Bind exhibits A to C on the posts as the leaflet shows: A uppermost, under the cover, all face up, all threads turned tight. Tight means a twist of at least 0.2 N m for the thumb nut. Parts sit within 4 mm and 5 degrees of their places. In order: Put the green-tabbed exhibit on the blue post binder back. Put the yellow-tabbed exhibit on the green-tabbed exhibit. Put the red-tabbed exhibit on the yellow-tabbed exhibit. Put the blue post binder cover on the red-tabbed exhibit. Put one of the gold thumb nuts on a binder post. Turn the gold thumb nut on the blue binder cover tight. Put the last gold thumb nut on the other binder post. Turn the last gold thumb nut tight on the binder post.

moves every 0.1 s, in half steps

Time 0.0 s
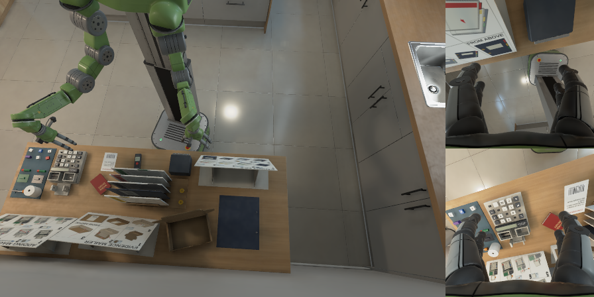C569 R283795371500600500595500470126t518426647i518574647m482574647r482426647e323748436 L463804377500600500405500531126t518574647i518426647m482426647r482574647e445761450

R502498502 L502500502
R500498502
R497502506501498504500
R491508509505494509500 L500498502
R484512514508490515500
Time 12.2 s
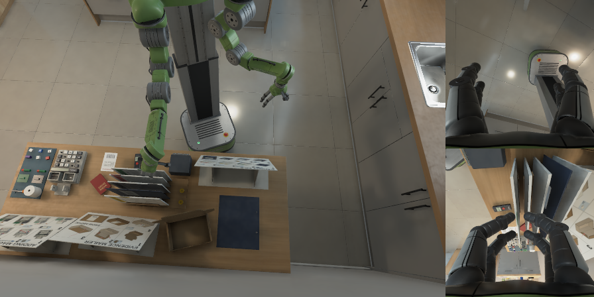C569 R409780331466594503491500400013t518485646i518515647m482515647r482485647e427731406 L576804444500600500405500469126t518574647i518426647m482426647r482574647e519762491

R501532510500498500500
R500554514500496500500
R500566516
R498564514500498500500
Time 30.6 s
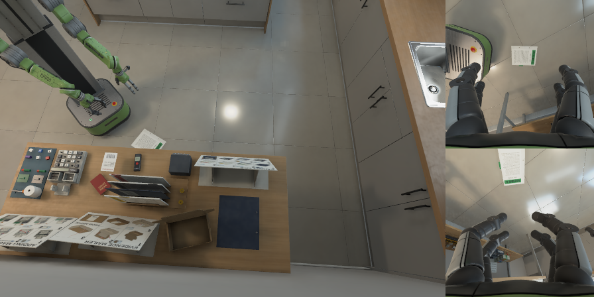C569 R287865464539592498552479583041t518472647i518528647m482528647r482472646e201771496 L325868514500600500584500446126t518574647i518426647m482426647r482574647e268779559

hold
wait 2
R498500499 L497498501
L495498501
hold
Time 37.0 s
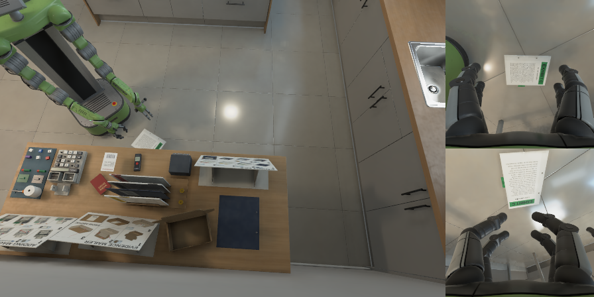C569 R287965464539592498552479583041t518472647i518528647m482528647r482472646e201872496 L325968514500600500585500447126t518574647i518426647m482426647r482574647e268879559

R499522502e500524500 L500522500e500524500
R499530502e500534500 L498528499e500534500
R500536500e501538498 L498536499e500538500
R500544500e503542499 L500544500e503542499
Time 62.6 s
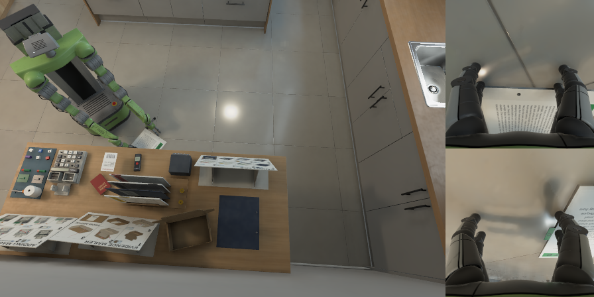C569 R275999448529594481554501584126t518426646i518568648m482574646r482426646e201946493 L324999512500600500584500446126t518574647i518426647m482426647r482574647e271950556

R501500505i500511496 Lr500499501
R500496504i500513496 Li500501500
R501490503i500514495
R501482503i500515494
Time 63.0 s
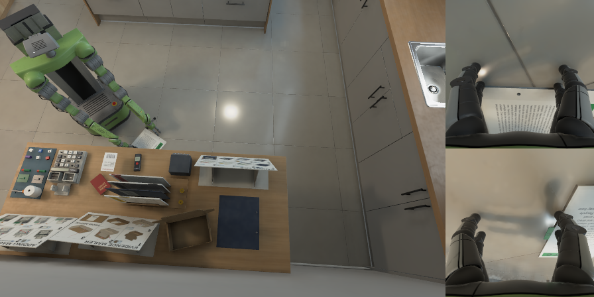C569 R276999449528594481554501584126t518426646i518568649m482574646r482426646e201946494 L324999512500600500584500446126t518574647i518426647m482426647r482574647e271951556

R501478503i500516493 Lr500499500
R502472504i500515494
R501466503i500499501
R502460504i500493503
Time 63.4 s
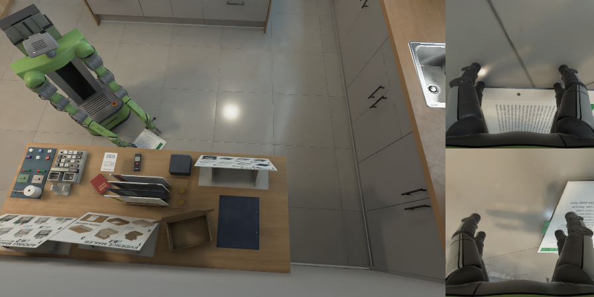C569 R276999450528594480554502584126t518426646i518582643m482574646r482426646e198946496 L324999512500600500584500446126t518574647i518426647m482426646r482574647e271951556

R504456505i500492503
R507450508
R509446512
R510444515
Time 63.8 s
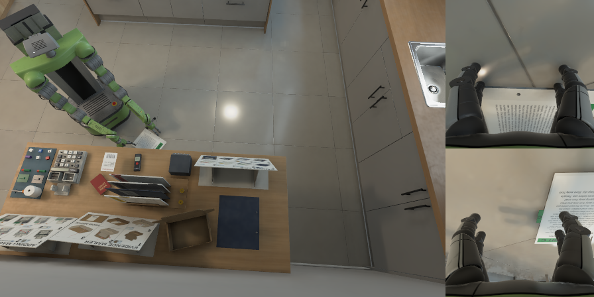C569 R277999451528594480554502584126t518426646i518574646m482574646r482426646e195945498 L324999512500600500584500446126t518574647i518426647m482426647r482574647e271951556

R512442519
R516442525
R518442529
R519444532 Lt500500499
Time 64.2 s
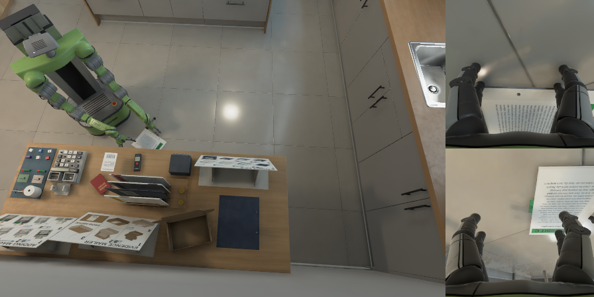C569 R280999456528594480554502584126t518426646i518574646m482574646r482426646e194943501 L324999512500600500584500446126t518574647i518426647m482426647r482574647e271951556

R522446534
R525448537
R526452540
R526458543 Lt500500501
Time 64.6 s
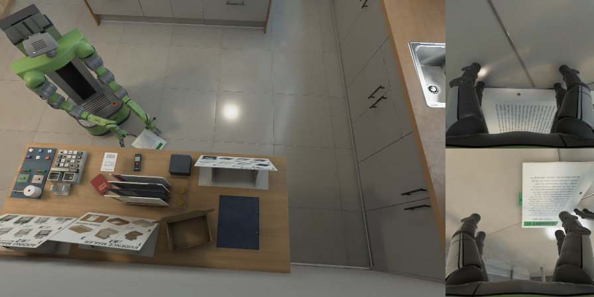C569 R285999464528594480554502584126t518426646i518574646m482574646r482426646e195941502 L324999512500600500584500446126t518574646i518426647m482426647r482574647e271951556

R526462543
R525470537
R520478530
R513484521
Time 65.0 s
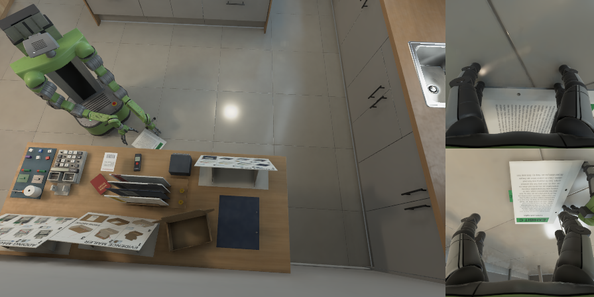C569 R290999472528594480554502584126t518426646i518574646m482574646r482426646e198939504 L324999512500600500584500446126t518574647i518426647m482426647r482574647e271951556

R508490514
R503496506
Lr500499500
Lm500501501
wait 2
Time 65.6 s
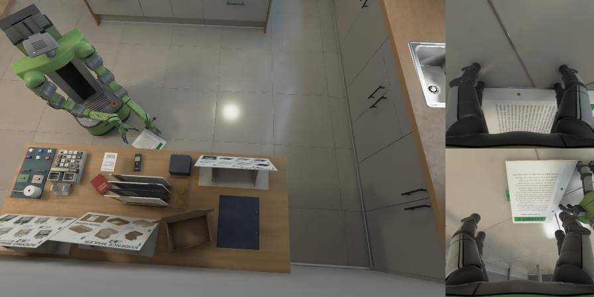C569 R291998474528594480554502584126t518426646i518574646m482574646r482426646e199938504 L324999512500600500584500446126t518574647i518426647m482426647r482574646e271951556

hold
hold
hold
Lm500501500
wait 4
R498508499t500503500i500497500m500497500r500503500
R498520496501500498500t500509500i500491500m500491500r500509500
R494532494504500498500t500512500i500488500m500488500r500512500
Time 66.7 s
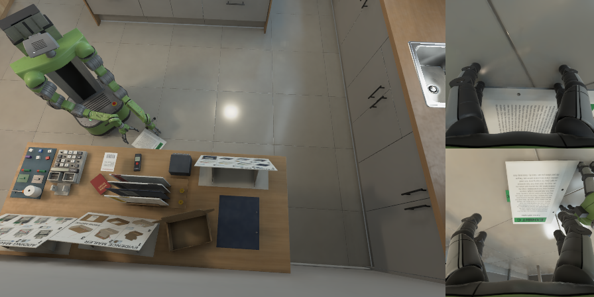C569 R291999473528594481554501584124t518430647i518570647m482570647r482430647e199939504 L324999512500600500584500446126t518574647i518426647m482426647r482574646e271951556

R493538492504500498500t500511500i500488500m500488500r500511500 Lr500500501
R493544492504500498500t500508500i500488500m500488500r500511500
R495542493505500496500t500506500i500488500m500488500r500511500 Lt500500499r500499501
R493544492505500496500t500505500i500488500m500488500r500511500 Li500501500
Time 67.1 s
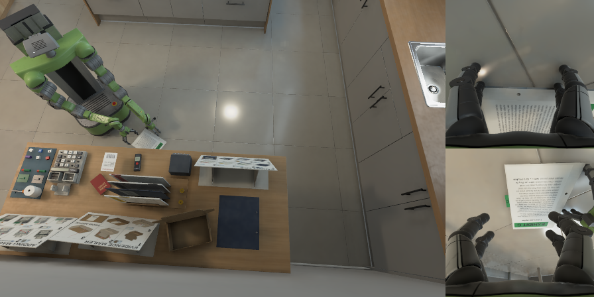C569 R290999472530594484554497584096t518442647i518555647m482555647r482445647e198941503 L324999512500600500584500446126t518574647i518426647m482426647r482574647e271951556

R493544492505500496500t500505500i500488499m500488499r500511500
R492544493505500496500t500507500i500488493m500488493r500512495
R492542493505500496500t500508500i500488488m500488488r500512491 Lt500500501
R493544492504500498500t500509499i500495493m500495493r500507493 Lr500499500
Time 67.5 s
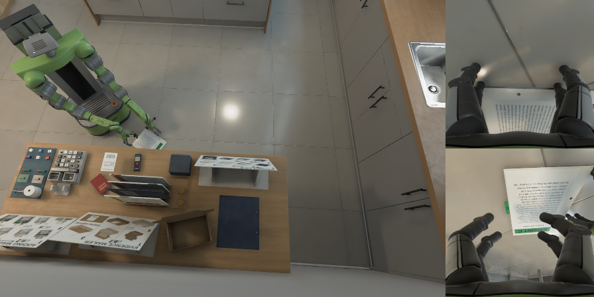C569 R289999470532594487554493584072t518450647i518538640m482538640r482460642e197943502 L324999512500600500584500446126t518574646i518426646m482426647r482574647e271951556

R493544492504500498500t500509495i500497494m500497494r500504493
R493544492505500496500t500509491r500502495
R493542492505500496500t500507493 Lm500502500
R492544493504500498500t500505493 Li500501501
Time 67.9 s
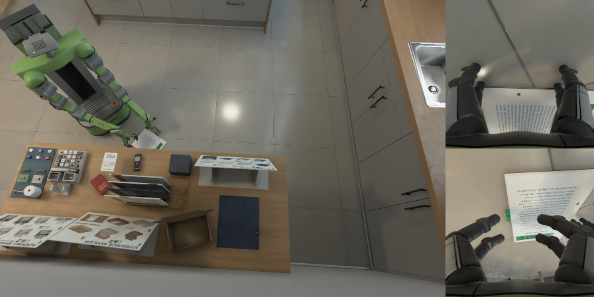C569 R287999468534594490554489584057t518462639i518535635m482535635r482465635e198945500 L324999512500600500584500446126t518574647i518426646m482426647r482574647e271951556

R493542492504500498500t500504499i500496499m500496499r500504499
R494534494502500497500t500506500i500490497m500490497r500511497
R496524495502500497500t500500499i500501500m500501500r500499500
Rt500499497r500496501 Lm500501501
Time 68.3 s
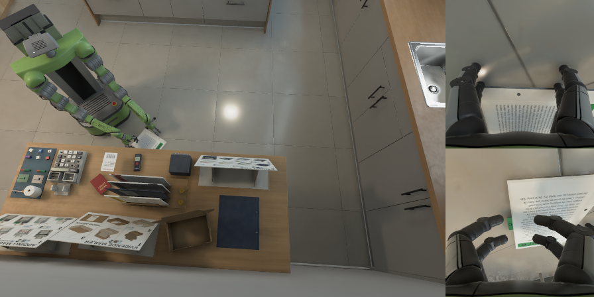C569 R286999467536593492553486584046t518468637i518529633m482529633r482471633e199946499 L324999512500600500584500446126t518574647i518426647m482426646r482574647e271951556

R500502500m500506502 Lr500499500
Lt500499500
R500500500t500502497i500498496m500497496r500502496
Rt500504498i500496499m500496499r500504499
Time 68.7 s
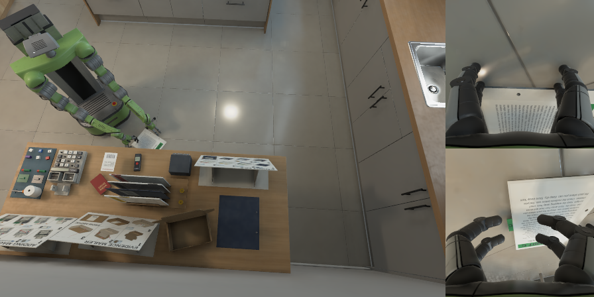C569 R286999467536593493553486583054t518465634i518535634m482535635r482465635e200946499 L324999512500600500584500446126t518574647i518426647m482426646r482574646e271951556

Rt500511496i500485496m500485496r500515496
Rt500503498i500497498m500498498r500503498
Rt500505499i500490496m500490496r500510496
Rt500497500i500505500m500505500r500495500
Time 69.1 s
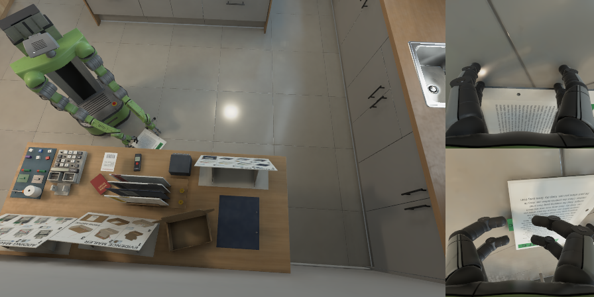C569 R286999467536593493553486583037t518473631i518526630m482526630r482474630e200946499 L324999512500600500584500446126t518574646i518426647m482426646r482574646e271951556

hold
Rm500506501r500494501 Lm500502501
Li500502500
hold
Lr500499501
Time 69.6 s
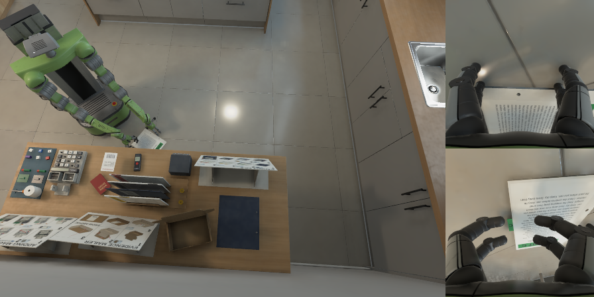C569 R286999467536593493553486583044t518470631i518530631m482530631r482470631e200946499 L324999512500600500584500446126t518574646i518427646m482426647r482574647e271951556

hold
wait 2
R500508500505500496500 Li500501501
R503518499511500493500
R505528499518500489500
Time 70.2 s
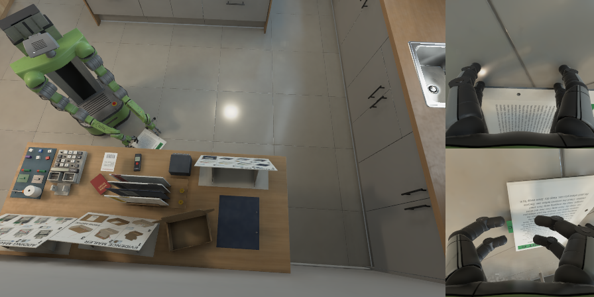C569 R287999467538592496553482583044t518470631i518530631m482530631r482470631e200946498 L324999512500600500584500446126t518574646i518426647m482426647r482574647e271951556

R511530497521500487500 Li500501500r500499500
R507532500519500488500
R504526498512500491500
R501520498507500495500
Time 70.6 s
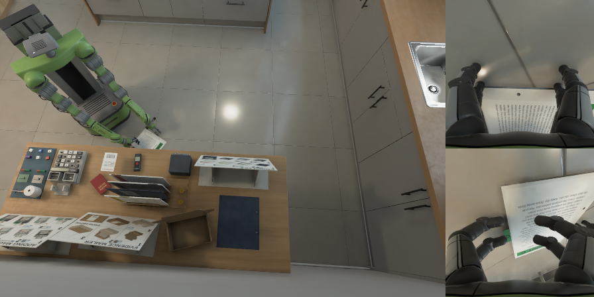C569 R288999467545589507551467580044t518470631i518530631m482530631r482470631e204946493 L324999512500600500584500446126t518574646i518426646m482426647r482574647e271951556

R500512500 Li500500501
R500508500
R501506503
R503506506t500499500
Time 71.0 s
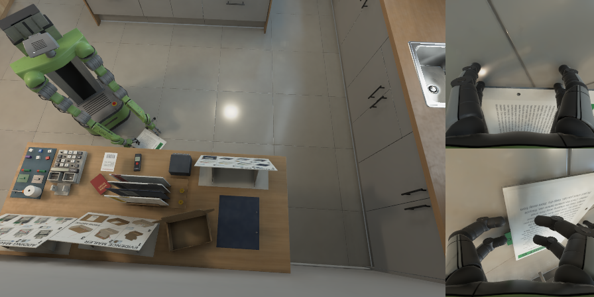C569 R289999467546589508551466579043t518471630i518530631m482530631r482470631e206945492 L324999512500600500584500446126t518574646i518426647m482426647r482574647e271950556

R506506510
R506506513 Lt500500501
R505506515t500501501
R505506515
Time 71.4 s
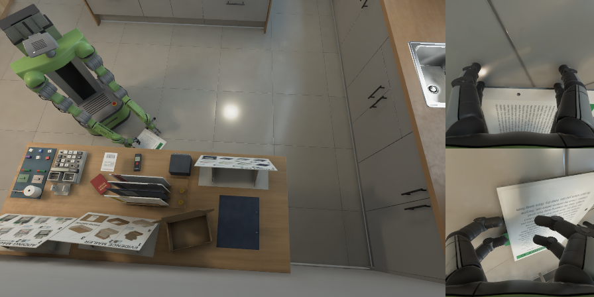C569 R290999468545589507551468579047t518467630i518530631m482530631r482470631e207945492 L324999512500600500584500446126t518574647i518426647m482426647r482574647e271950556

R504506516t500504501 Li500500499
R503506515 Lt500500499
R503506515t500506500
Rt500507500
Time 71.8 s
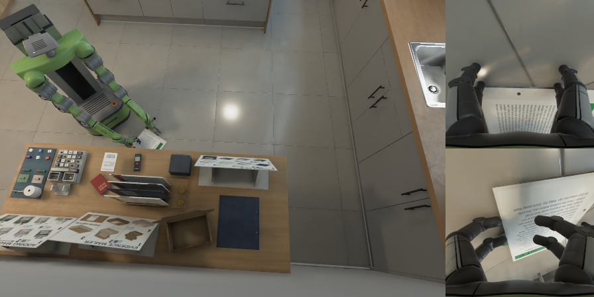C569 R291999469545589507551468580049t518465631i518530631m482530631r482470631e208945492 L324999512500600500584500446126t518574647i518426646m482426647r482574647e271951556

Rt500508500 Lm500501500
Rt500509500
Rt500510500
Rt500511500
R501504510505502496500t500512499
R501502510507502495500 Li500500501
